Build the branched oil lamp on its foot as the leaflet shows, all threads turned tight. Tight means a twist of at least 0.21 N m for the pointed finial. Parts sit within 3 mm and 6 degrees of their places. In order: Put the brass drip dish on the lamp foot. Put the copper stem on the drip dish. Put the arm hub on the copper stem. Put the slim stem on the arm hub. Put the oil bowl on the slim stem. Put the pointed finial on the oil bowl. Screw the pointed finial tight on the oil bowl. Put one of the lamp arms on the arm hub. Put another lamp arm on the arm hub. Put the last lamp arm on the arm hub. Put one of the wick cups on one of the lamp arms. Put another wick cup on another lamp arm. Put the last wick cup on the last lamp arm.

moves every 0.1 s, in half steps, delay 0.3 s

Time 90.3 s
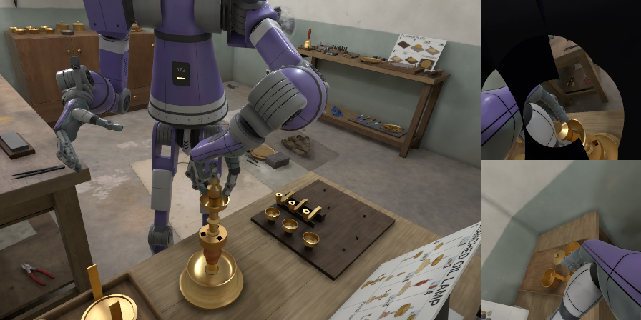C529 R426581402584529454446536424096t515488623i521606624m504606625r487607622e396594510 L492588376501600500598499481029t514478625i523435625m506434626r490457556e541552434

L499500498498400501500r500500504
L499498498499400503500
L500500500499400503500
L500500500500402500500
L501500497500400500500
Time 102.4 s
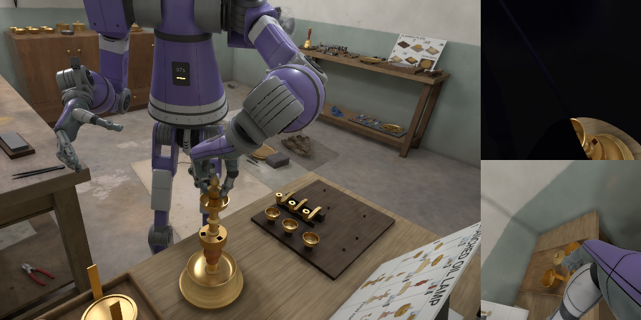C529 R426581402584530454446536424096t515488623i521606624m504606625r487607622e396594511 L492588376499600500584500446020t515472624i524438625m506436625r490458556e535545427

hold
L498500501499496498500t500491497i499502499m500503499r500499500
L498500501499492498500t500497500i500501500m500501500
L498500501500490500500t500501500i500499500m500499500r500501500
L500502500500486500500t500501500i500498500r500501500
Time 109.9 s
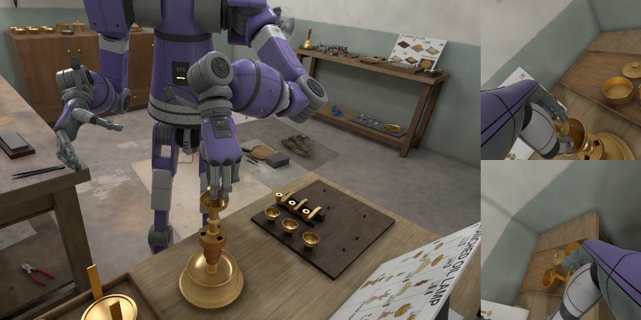C529 R426581402584529454446535424096t515488623i521606624m504606625r487607622e396594511 L492588375500600500474500596021t516472624i523436625m506437625r490460563e545561442

L498500501499602503500
L498500501499604503500m500506498r500499497
L499500503501602502500
L499500503501604502500
L499500503500604500500r500499499
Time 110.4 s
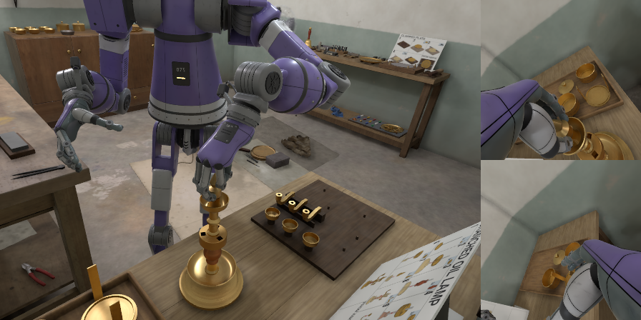C529 R426581402584530454446535424096t515488623i521606624m504606625r487607622e396594511 L492588375501600501565499576021t515471624i524436625m506436625r490460559e557553447

L499500503500604500500
L499500503500600500500
L499500503500584500500t501491498r499499499
L499500503499566498500
L499500503499538498500
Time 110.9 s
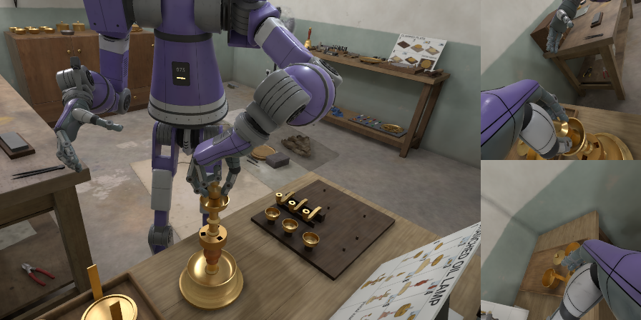C529 R426581402584530454446536424096t515488623i521606624m504606625r487607622e396594511 L492588376500600500599500487021t514471624i524437625m506436625r490458557e546548435

hold
L501500502499502498500
hold
hold
L498500501499494498500t501492498i500501500m500503499
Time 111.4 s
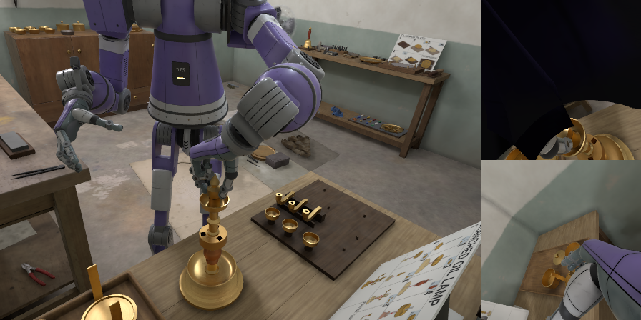C529 R426581402584530454446536424096t515488623i521606624m504606625r487607622e396594511 L492588376500600500581500442021t514473624i523438624m506437625r489457556e534543426

L498500501499490498500t500497500i500501500m500501500
L501500502500490500500t500501500i500499500m500499500
L501502502500486500500t500501500i500498500m500499500
L500502500500468500500t501501500i500497500m500498500
L499502498500446500500t501502500i500497500m500497500
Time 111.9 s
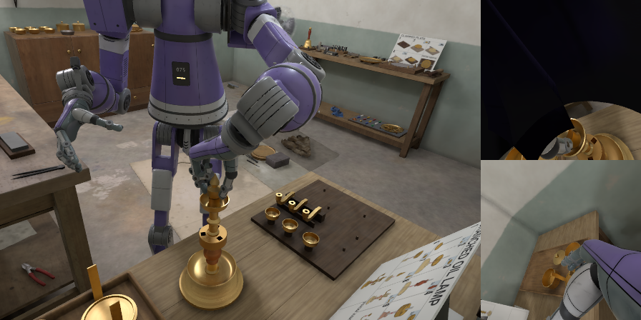C529 R426581402584530454446536424096t515488623i521606624m504606625r487607622e396594511 L492588376500600500582500443021t514473624i523438624m506437625r489457556e534544427

L501500497499424498500t501504500i500495500m500494500r500501502e564518544
L502500499500408500500t500503500i500495501m500494500r500501505
L502500499498400501500t500501500i500496501r501503506
L502500499498398501500i500497501r501502506
L500498500498398501500r500501505
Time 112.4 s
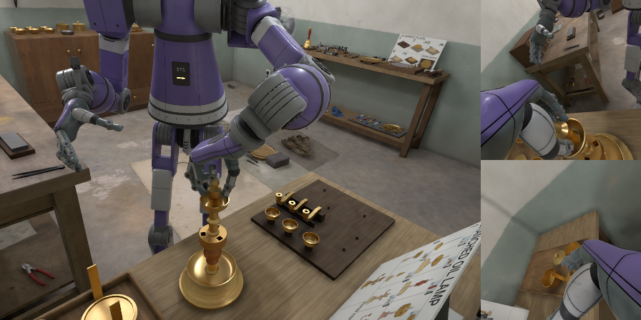C529 R426581402584529454446536424096t515488623i521606624m504606625r487607622e396594511 L492588376501600500598499481029t515477625i523434624m506433625r489457556e544548433

L499500498498398501500
L499500498498400501500r500500502
L500500500498398501500
L502500499498398501500
L501500497498400501500
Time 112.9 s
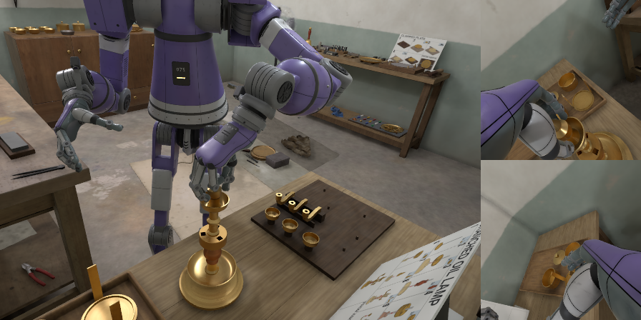C529 R426581402584529454446535424096t515488623i521606624m504606625r487607622e396593511 L492588375501600501573498568034t515478625i523429626m506429625r490460565e557551446

L501498497500398500500
L502500499501400497500t500496500i500503500m500503500
L502500499501416497500t500494500i500505500m500505500e432516464
L500500500501436497500i500506500m500505500
L500500500501464497500t500495500i500506500m500505500
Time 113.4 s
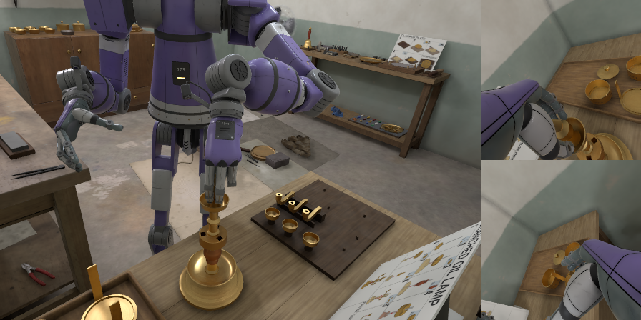C529 R426581402584530454446535424096t515488623i521606624m504606625r487607622e396593511 L492588375498600501486499599034t515478625i523429626m506429625r490460566e548559444

Lt501498500i500501500m500501500
L500500500t501494498i500501499m500501499r500500499
L500500500500504500500t502490497i500503498m500502498r500500497
L500500500500526500500
L501500497500554500500t502490498i499504499m500503499r500500497
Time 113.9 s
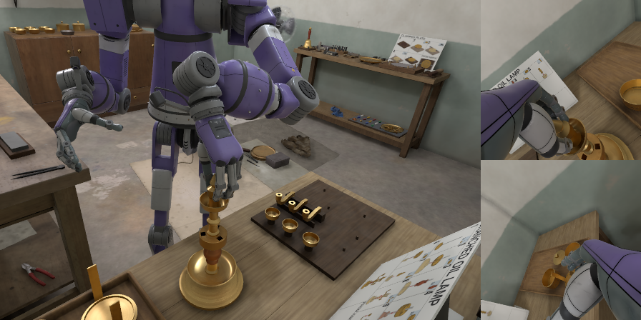C529 R426581402584529454446535424096t515488623i521606624m504606625r487607622e396594511 L493588375499600500441500580023t514473625i524436626m506435625r490460566e537562438

L501500497500578500500i499505499r500500497
L499500498500594500500
L498500501500604500500t500490497m500501500r500500497e570464532
L498500501501604502500r500499497
L498500501501604502500t501489497i499506498m500503499
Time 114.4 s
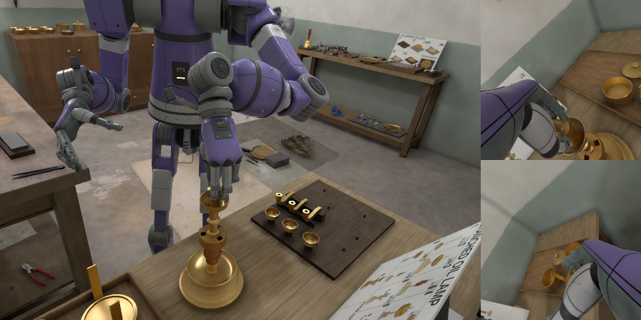C529 R426581402584529454446535424096t515488623i521606624m504606625r487607622e396594511 L493588375500600500473500596021t515472624i523435625m506437624r490460561e545560442

L498500501499604503500t501490498r500499498
L498500501499606503500
L498500501501604502500
L498500504500602500500i500507499m500504499r500499499
L498500504500604500500
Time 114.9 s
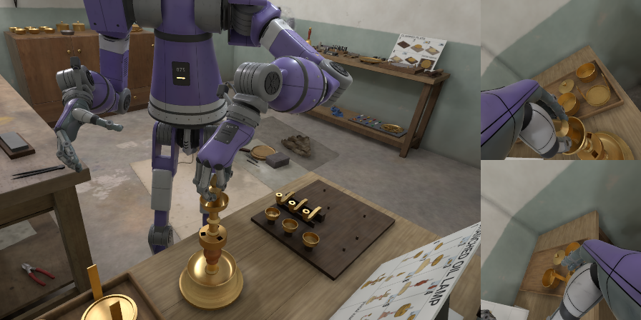C529 R426581402584530454446535424096t515488623i521606624m504606625r487607622e396593511 L492588375501600501565499576020t514470624i523435625m506436624r490459558e558551447

L498500504500606500500
L499500506500600500500
L501500504502586499500
L501500504502568499500t504489497i499505499r500499500
L501500504501538497500
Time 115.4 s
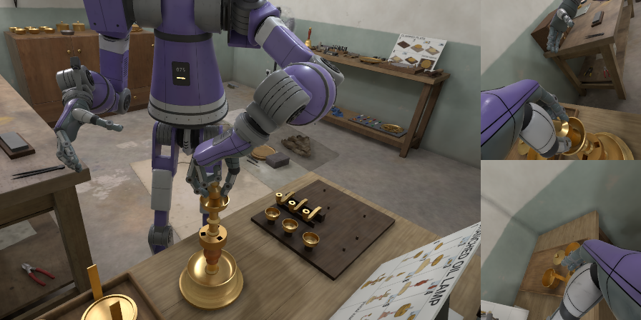C529 R426581402584530454446536424096t515488623i521606624m504606625r487607622e396594511 L492588375500600500599500488020t513471624i524436625m506437624r490458556e546547435

L501500504501512497500
hold
hold
L501500504499496498500t503491498i500503499m500502499
L501500504499492498500t501497500i500501500m500501500
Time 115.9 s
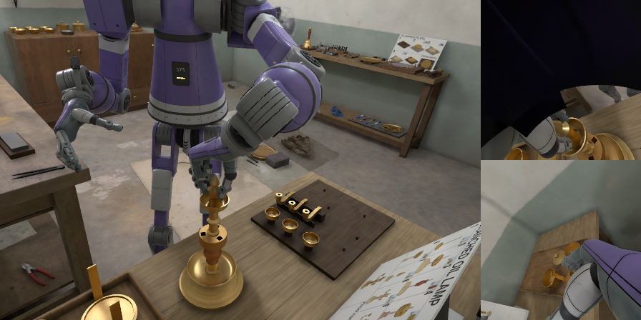C529 R426581402584530454446536424096t515488623i521606624m504606625r487607622e396594511 L492588375500600500581500442020t514472624i524437625m506438624r490457556e534543426

L502500503502490499500t500501500i500499500m500499500
L502500503502488499500t500501500i500498500m500498500
L501502502499468498500t501501500i500497500m500498500
L500502500499446498500t501501500i500497500m500497500
L502500499500424500500t502504499i500494500m500495500r500501501e566520544
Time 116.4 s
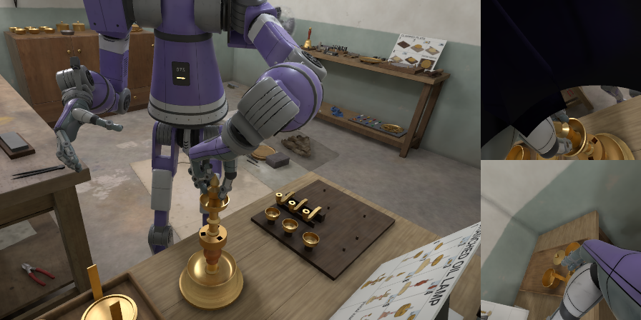C529 R426581402584529454446535424096t515488623i521606624m504606625r487607622e396594511 L492588376500600500584500445022t513474625i524437625m506437624r490457556e535543427

L502500499500406500500m500495500r500501505
L503500501500400500500m500496501r500503507
L500500500498400501500t501500500r500502507
L499500498498400501500m500498501r500501505
L499500498498398501500m500499500
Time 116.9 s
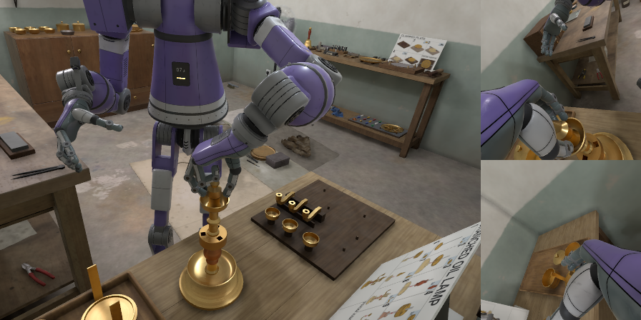C529 R426581402584529455446536424096t515488623i521606624m504606625r487607622e396594511 L492588376501600501600499499032t514478624i524430625m506432624r490458558e549548436

L500498500498398501500
L500500500498398501500r500500501
L501500497498400501500
L501500497498400501500
L502498499499400498500
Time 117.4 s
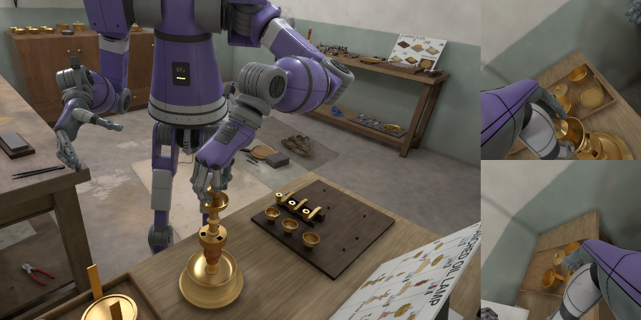C529 R426581402584529454446535424096t515488623i521606624m504606625r487607622e396594510 L492588376501600501558498581034t515478624i524429625m506429625r490460565e558551447

L502500499501402497500t500498500i500503500m500503500
L502500499501416497500t500496500i500505500m500505500e432516464
L500500500501434497500i500505500
L501500502501464497500t500496500i500505500m500505500
Li500504500m500505500
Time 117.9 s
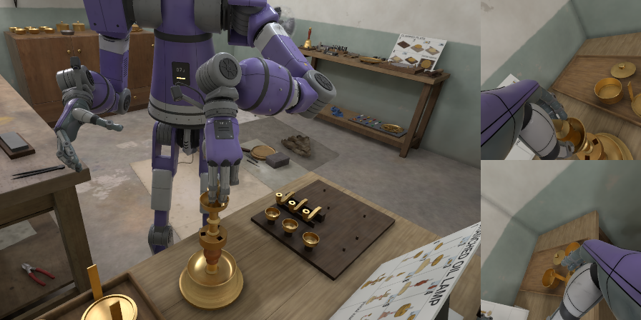C529 R426581402584530454446535424096t515488623i521606624m504606625r487607622e396594510 L493588375499600500469499595034t515478624i524430625m506429625r490460566e546559441

Lt500497500i500503500
L500500500500504500500i500502499m500500499
L500500500500526500500t500494499i499503499m500501499r500500498
L500500500500552500500t501491498i499504499m500503499r500500497
L500500500500576500500t500490498i499504499m500504499
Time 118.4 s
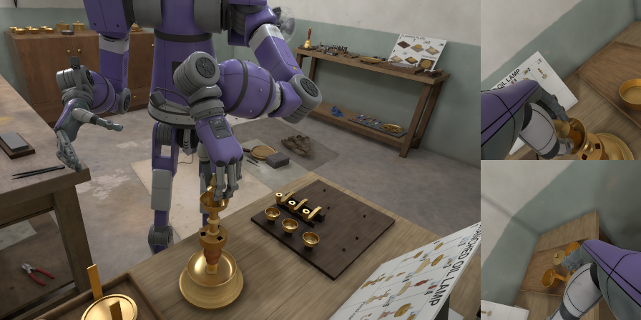C529 R426581402584529454446535424096t515488623i521606624m504606625r487607622e396594511 L493588375500600500441500581023t515474624i524436626m506436626r490460566e538560437

L500500500500596500500r500500497
L500502500500602500500t500489497i499506498m500505498r500500497e570464532
L500502500500604500500t499489497i499507498
L499500503501606502500r500500497
L499500503501604502500
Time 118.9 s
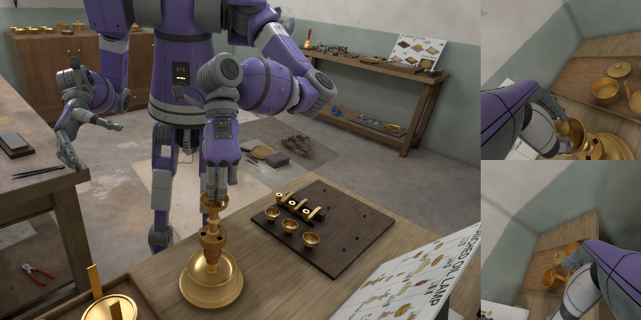C529 R426581402584529454446535424096t515488623i521606624m504606625r487607622e396594511 L492588375500600500493500600021t516472624i523436625m506437625r490460563e550557443

L501500502501602502500
L501500502501600502500m500506498r500499498
L499500503501602502500
L499500503501602502500
L499502503500602500500r500499499
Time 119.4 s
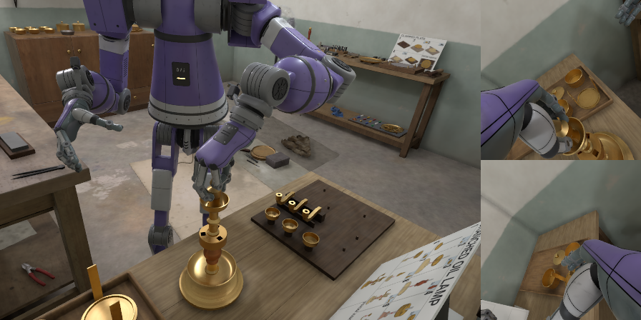C529 R426581402584530454446535424096t515488623i521606624m504606625r487607622e396594510 L492588375501600501578499563020t515471624i523437625m506436625r490460559e558548445

L499502503500602500500
L499500503500588500500
L499500503500570500500t502489497i500505499r500499499
L501500502499542498500
hold
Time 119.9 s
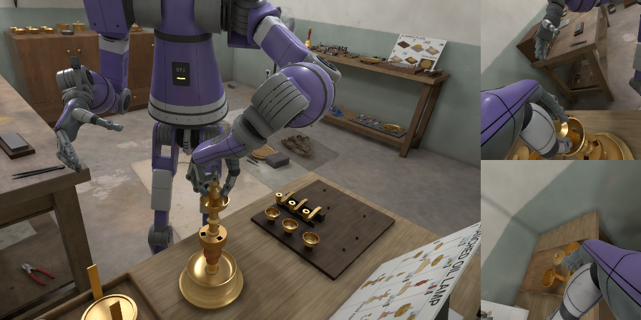C529 R426581402584530454446535424096t515488623i521606624m504606625r487607622e396594510 L492588376500600500596500471020t514472624i523438625m506437625r490458557e543545432

L501500502501502497500
hold
hold
L501500502499494498500t502490498i499502499m500504499
L501500502499490498500t501496500i500501500m500501500
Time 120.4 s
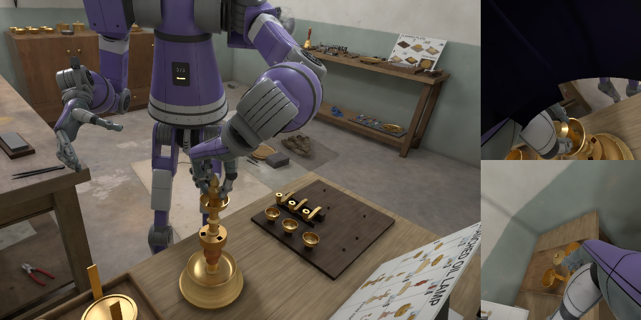C529 R426581402584529454446535424096t515488623i521606624m504606625r487607622e396594510 L492588376500600500581500441020t514473624i524439625m506437625r490457556e534542426

L501500502500490500500t500501500i500499500m500499500
L500500500500486500500t500501500i500499500
L500502500499468498500t500502500i500498500m500498500
L500502500499446498500t500502500i500497500m500498500
L502500499498424501500t501505500i500493500m500494500r500500501e565516546
